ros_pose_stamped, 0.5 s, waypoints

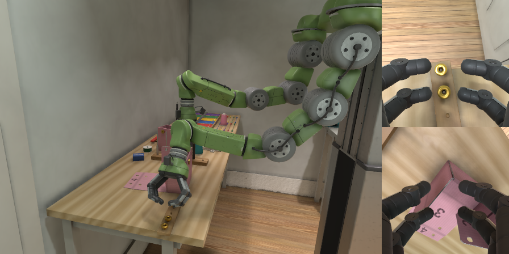R 570 -48 167, -1 3 -100, -64 77 3, 32, tips 19 -24 147, 18 24 146, -18 23 147, -18 -23 146. L 572 320 69, 12 60 -79, 98 -20 -1, 30, tips 19 23 130, 18 -23 130, -18 -23 130, -18 23 131. Base. Camera 403 958 487, 14 -96 -25, -99 -15 2
right_pose: {position: {x: 0.5696, y: -0.0478, z: 0.1673}, orientation: {x: 0.341, y: -0.940, z: -0.016, w: 0.002}}
right_gripper: {position: 0.0319}
right_thumb: {thumb_x: 0.0186, thumb_y: -0.0243, thumb_z: 0.1466}
right_index: {index_x: 0.0184, index_y: 0.0236, index_z: 0.1464}
right_middle: {middle_x: -0.0184, middle_y: 0.0235, middle_z: 0.1466}
right_ring: {ring_x: -0.0184, ring_y: -0.0233, ring_z: 0.1461}
left_pose: {position: {x: 0.5721, y: 0.3201, z: 0.0686}, orientation: {x: -0.732, y: -0.599, z: -0.249, w: 0.208}}
left_gripper: {position: 0.0299}
left_thumb: {thumb_x: 0.0188, thumb_y: 0.0233, thumb_z: 0.1304}
left_index: {index_x: 0.0184, index_y: -0.0226, index_z: 0.1305}
left_middle: {middle_x: -0.0184, middle_y: -0.0233, middle_z: 0.1302}
left_ring: {ring_x: -0.0184, ring_y: 0.0227, ring_z: 0.1306}
base: {forward: 0.0000, left: 0.0000, turn_left: 0.000}

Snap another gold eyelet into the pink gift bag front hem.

right_pose: {position: {x: 0.5775, y: -0.0546, z: 0.1674}, orientation: {x: 0.173, y: -0.985, z: -0.025, w: 0.001}}
right_gripper: {position: 0.0323}
right_thumb: {thumb_x: 0.0186, thumb_y: -0.0244, thumb_z: 0.1466}
right_index: {index_x: 0.0184, index_y: 0.0222, index_z: 0.1454}
right_middle: {middle_x: -0.0184, middle_y: 0.0234, middle_z: 0.1464}
right_ring: {ring_x: -0.0184, ring_y: -0.0232, ring_z: 0.1462}
left_pose: {position: {x: 0.5722, y: 0.3201, z: 0.0689}, orientation: {x: -0.732, y: -0.599, z: -0.249, w: 0.208}}
left_gripper: {position: 0.0300}
left_thumb: {thumb_x: 0.0188, thumb_y: 0.0241, thumb_z: 0.1304}
left_index: {index_x: 0.0184, index_y: -0.0225, index_z: 0.1305}
left_middle: {middle_x: -0.0184, middle_y: -0.0232, middle_z: 0.1303}
left_ring: {ring_x: -0.0184, ring_y: 0.0226, ring_z: 0.1307}
base: {forward: -0.0002, left: -0.0003, turn_left: 0.000}
